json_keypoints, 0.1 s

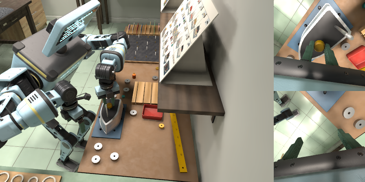R 405 -270 110, -1 0 -100, 96 -29 -1, 97. L 482 -86 107, 0 0 -100, 67 74 0, 29. Base. Camera 934 -744 862, -31 70 -65, 92 40 -1
{"right": {"points": [406.2, -269.7, 229.6, 349.4, -252.5, 110.0, 461.5, -286.7, 109.3]}, "left": {"points": [481.5, -85.5, 227.3, 498.0, -67.8, 107.2, 465.3, -104.1, 107.3]}, "base": [0.0, 0.0, 0.000]}

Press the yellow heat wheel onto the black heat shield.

{"right": {"points": [406.1, -269.8, 229.7, 349.3, -252.5, 110.1, 461.5, -286.8, 109.4]}, "left": {"points": [481.7, -84.8, 221.2, 488.5, -77.7, 101.1, 475.2, -92.6, 101.2]}, "base": [0.0, -0.1, 0.000]}
